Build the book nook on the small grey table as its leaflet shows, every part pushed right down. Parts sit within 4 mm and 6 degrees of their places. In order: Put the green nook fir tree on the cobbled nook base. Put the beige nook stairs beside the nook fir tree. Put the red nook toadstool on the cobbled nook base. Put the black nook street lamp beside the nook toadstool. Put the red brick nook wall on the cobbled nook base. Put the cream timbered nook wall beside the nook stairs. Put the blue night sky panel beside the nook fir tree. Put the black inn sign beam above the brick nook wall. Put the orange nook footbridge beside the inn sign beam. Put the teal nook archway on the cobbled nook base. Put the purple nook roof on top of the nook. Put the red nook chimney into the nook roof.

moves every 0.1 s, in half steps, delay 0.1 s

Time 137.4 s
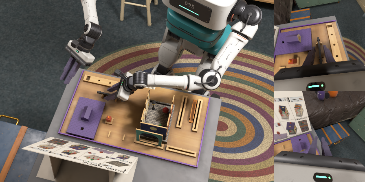C561 R413836449446567449431500572018e441801558 L457879454441579516526500596036e572830446

L499506502
hold
L500500500500500500464
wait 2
L500498500
hold
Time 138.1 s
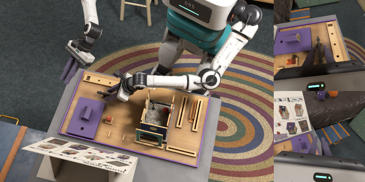C561 R413836449446567449431500572018e441801558 L457880454441579516526500596020e572830446

hold
hold
hold
L500488500
L501474498e500496497
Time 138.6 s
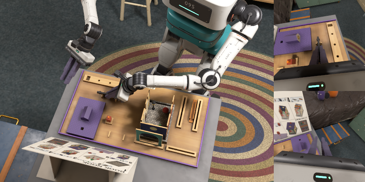C561 R413836449446567449431500572018e441801558 L457879454441579516526500596007e572830446

L505454497
L515436494
L526420487
L535412485
L541408482
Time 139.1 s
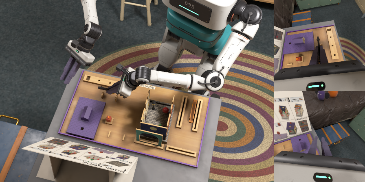C561 R413836449446567449431500572018e441801558 L462861451440579516526500597007e576825439

L544408481
L546410481
L551414479501500498500
L559420476e533474473
L568430470e542482475
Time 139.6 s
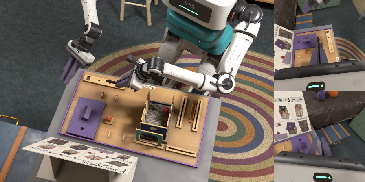C561 R413836449446567449431500572018e441802558 L476837446440579516526500597007e584816431

L579454466
L590478463
L594502461501500498500
L594516461
L593524462501500498500
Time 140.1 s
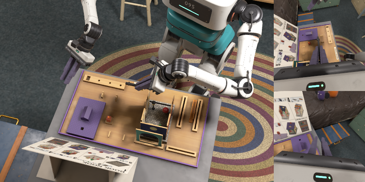C561 R413836449446567449431500572018e441801558 L499832436440579515525500597007e604817425

L587530463
L572536469
L555536477
L529532490
L508528496
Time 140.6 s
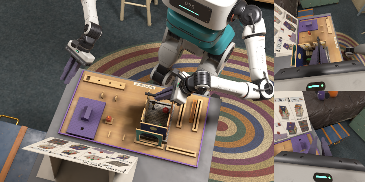C561 R413836449446567449431500572018e441801558 L516840428440579516525500597007e623821426

L500518500
L500508500
L500502500
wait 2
L500502500
L500504500
